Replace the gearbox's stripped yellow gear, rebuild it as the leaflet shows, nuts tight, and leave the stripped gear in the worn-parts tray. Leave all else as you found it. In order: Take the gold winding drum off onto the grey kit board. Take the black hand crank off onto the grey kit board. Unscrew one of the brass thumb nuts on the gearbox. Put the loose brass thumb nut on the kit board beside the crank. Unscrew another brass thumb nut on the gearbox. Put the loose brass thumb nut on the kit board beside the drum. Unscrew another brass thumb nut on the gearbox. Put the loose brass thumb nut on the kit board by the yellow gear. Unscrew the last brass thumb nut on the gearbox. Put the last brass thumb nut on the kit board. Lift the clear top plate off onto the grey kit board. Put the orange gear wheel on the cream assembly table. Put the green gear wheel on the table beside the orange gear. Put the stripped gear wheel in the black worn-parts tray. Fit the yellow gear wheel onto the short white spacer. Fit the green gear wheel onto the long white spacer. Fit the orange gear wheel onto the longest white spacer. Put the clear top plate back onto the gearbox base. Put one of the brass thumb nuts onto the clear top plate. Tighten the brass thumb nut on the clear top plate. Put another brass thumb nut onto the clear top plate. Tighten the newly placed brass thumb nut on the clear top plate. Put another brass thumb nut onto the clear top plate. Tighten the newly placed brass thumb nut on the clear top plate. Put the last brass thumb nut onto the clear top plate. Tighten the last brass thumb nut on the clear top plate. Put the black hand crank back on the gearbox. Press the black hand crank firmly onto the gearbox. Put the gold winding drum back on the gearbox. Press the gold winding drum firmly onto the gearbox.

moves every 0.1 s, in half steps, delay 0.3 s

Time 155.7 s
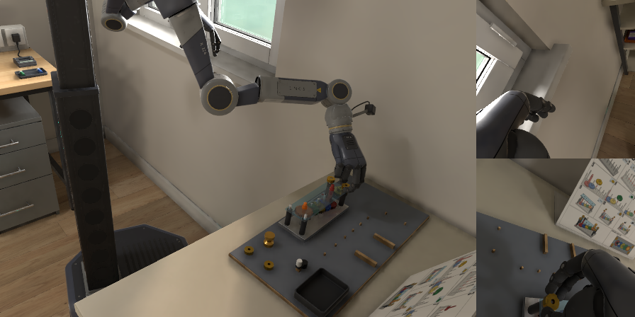C532 R584646462500600500552500415014t516533624i524562625m506562624r490541560l479540555e489599476 L474605599483598499402483493096t515512623i521394624m504394625r487393622l472396602e394588625

R499498498t500501500i500501500m500501500r500500501l500500501
R502498499502526499500t500499500i500502500m500503500
R501498497502574499500t499499500i500503500m500504500e535494532
R499498498500600500500
R498496505500608500500t500501499m500501500
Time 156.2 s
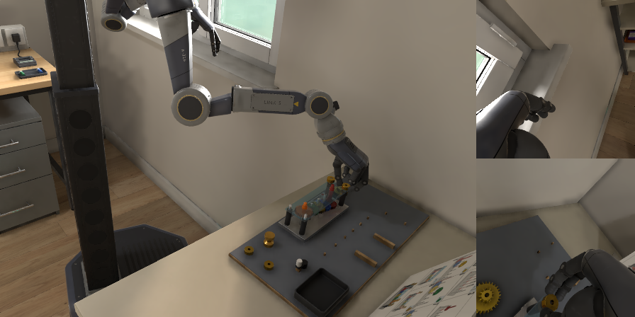C532 R584646462500600500591500458016t517531624i524562625m506562625r490540559l479540554e482601471 L474605599483598499402483493096t515512623i521394624m504394625r487393622l472396602e394588625

R499498503500610500500
R499502498500610500500r500500501l500500501
R497502497498582501500t499499500i500501500r500500502l501499502
R496498501498536501500t499499500l501499503
Rm500501500r500500502l500500502
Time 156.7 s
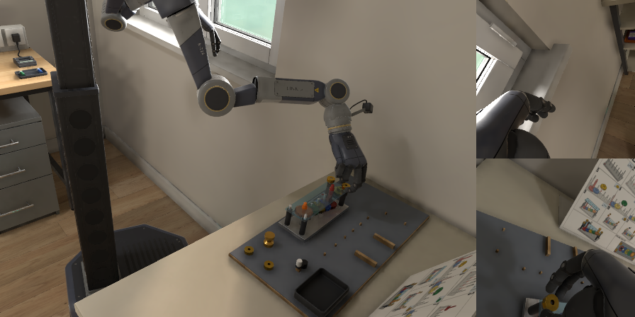C532 R584646462501600501519500402020t516530624i524565625m506565625r490540560l478540554e503592480 L474605599483598499402483493096t515512623i521394624m504394625r487393622l472396602e394588625

Rr500500502l500500502
R497498499r500500502l500500502
Rt500499500r500500502
Rt500503500i500496500m500496500r500500503l500500502
hold
